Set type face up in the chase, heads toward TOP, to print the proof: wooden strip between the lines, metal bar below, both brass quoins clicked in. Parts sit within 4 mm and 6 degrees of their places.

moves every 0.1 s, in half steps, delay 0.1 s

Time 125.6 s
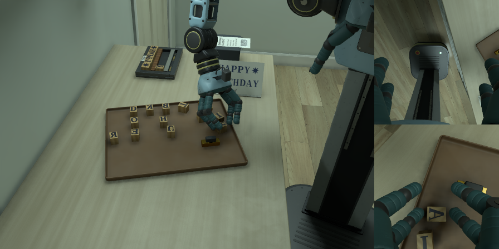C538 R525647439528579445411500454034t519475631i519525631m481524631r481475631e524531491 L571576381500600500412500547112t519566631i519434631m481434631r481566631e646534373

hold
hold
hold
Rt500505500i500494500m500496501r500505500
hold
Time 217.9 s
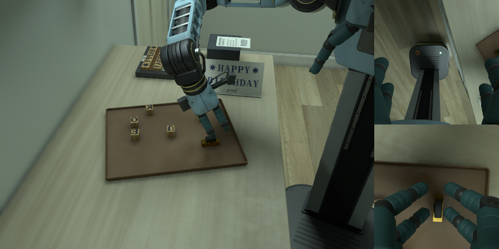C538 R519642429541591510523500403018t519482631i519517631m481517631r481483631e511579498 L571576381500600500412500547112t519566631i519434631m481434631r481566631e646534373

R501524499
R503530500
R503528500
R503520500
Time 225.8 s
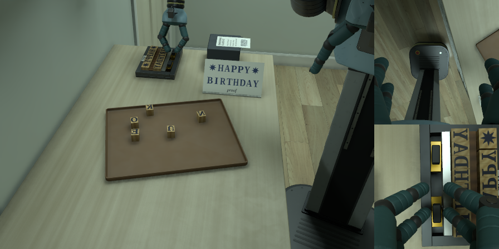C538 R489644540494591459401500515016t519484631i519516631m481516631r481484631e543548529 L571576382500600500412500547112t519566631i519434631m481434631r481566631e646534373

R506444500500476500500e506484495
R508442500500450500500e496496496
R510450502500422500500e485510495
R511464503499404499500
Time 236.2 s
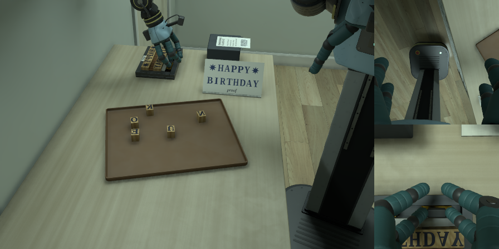C538 R490645523542591494486500401013t519484630i519513629m481518631r481482631e529549519 L571575382500600500412500547112t519566631i519434631m481434631r481566631e646535373

R504492502t500501500i500499500m500493498r500507498
Rt500502500
Ri500498500
Rt500498501i500504502m500505502r500495502
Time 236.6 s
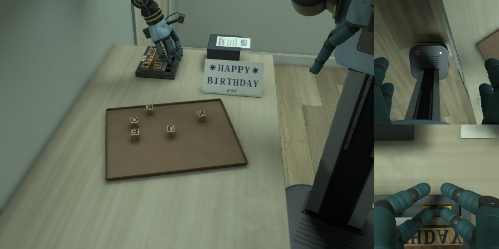C538 R490644523542591494486500401011t519485630i519513629m481513629r481487629e530549519 L571575381500600500412500547112t519566631i519434631m481434631r481566631e646535373

Ri500505502m500506502r500494503
R503496500t500492501i500510501m500511501r500489502
R503484500t500481501i500520501m500520501r500481501
R503470500t500471500i500530500m500529500r500471500e511492506
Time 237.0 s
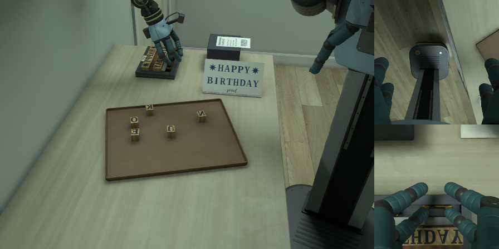C538 R490644523542591494486500401023t519480631i519519631m481521631r481479631e530549519 L571576381500600500412500547112t519566631i519434631m481434631r481566631e646535373

R507464499t500465500i500536500m500535500r500465500
R511464495t500469500i500534499m500533499r500466499
R517464492t500480500i500523499m500523499
R522460491t500490499
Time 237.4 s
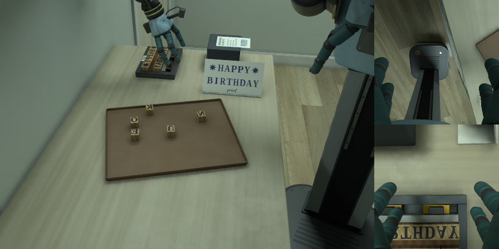C538 R491639522542591494486500401102t519439632i519558632m481558632r481442632e532547520 L571576381500600500412500547112t519566631i519434631m481434631r481566631e646535373

R524454488
R527450485
R530446485
R532444484
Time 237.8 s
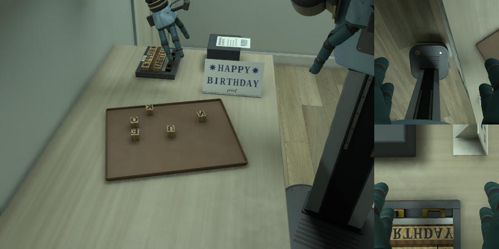C538 R495631520541591495486500401112t519434631i519566631m481566631r481434631e538540520 L571576381500600500412500547112t519566631i519434631m481434631r481566631e646535373

R533442485
R532440484
R533440483e540468501
R533440483
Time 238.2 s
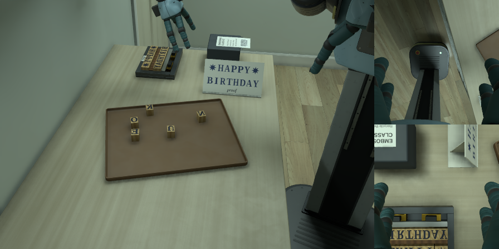C538 R500621517541591495486500401112t519434631i519566631m481566631r481434631e544533520 L571576381500600500412500547112t519566631i519434631m481434631r481566631e646535373

R533442485
R530444485e542488513
R530448485499498499500e552536555
R526454487e555580585
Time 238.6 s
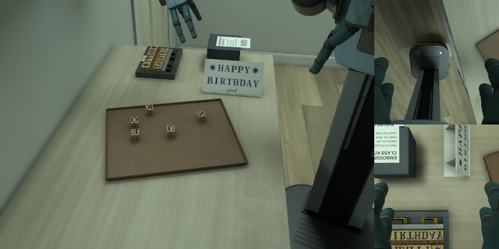C538 R504613515541591495486500401112t519434631i519566631m481566631r481434631e549530520 L571576381500600500412500547112t519566631i519434631m481434631r481566631e646535373

R524460491e546600586
R520466495500502500500e532594566
Re516566540
R507488499
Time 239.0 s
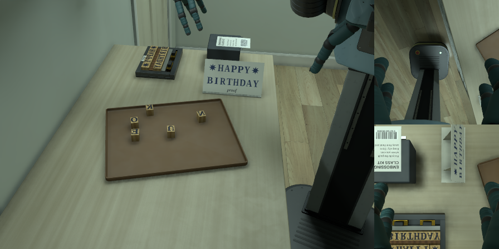C538 R507607513541591494487500401112t519434631i519566631m481566631r481434631e558542532 L571575382500600500412500547112t519566631i519434631m481434631r481566631e646535373

hold
hold
hold
hold
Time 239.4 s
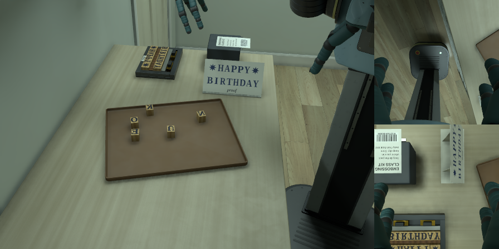C538 R508606513542591494486500401112t519434631i519566631m481566631r481434631e559546535 L571576381500600500412500547112t519566631i519434631m481434631r481566631e646535373

R503498500
hold
hold
hold
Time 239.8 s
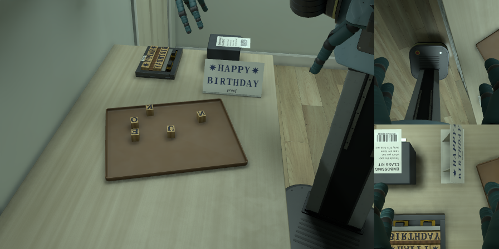C538 R508606513542591494486500401112t519434631i519566631m481566631r481434631e559546535 L571576381500600500412500547112t519566631i519434631m481434631r481566631e646535373

hold
hold
hold
hold
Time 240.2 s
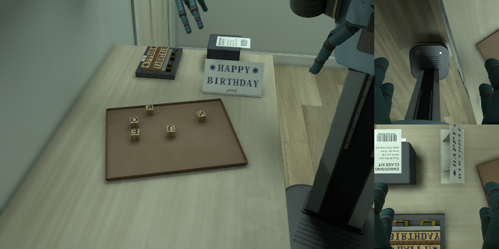C538 R508606513542591494486500401112t519434631i519566631m481566631r481434631e559546535 L571576381500600500412500547112t519566631i519434631m481434631r481566631e646535373

done
